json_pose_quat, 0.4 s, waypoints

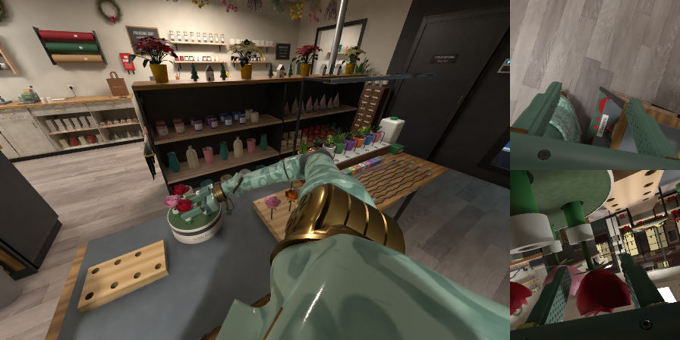R 494 -383 159, 71 62 -35, -64 77 7, 55. L 364 256 332, 18 30 -94, 85 -52 0, 71. Base. Head -66 32. Camera 80 -82 617, 35 -77 -54, -91 -41 0
{"right": {"position": [0.494, -0.383, 0.159], "rotation": [0.527, -0.259, 0.779, 0.221], "gripper": 0.055}, "left": {"position": [0.364, 0.256, 0.332], "rotation": [0.089, -0.858, -0.481, -0.156], "gripper": 0.071}, "base": [0.000, 0.000, 0.000], "head": [-1.144, 0.566]}

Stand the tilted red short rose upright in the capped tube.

{"right": {"position": [0.494, -0.383, 0.145], "rotation": [0.526, -0.259, 0.779, 0.220], "gripper": 0.054}, "left": {"rotation": [0.089, -0.859, -0.480, -0.155]}, "head": [-1.142, 0.566]}
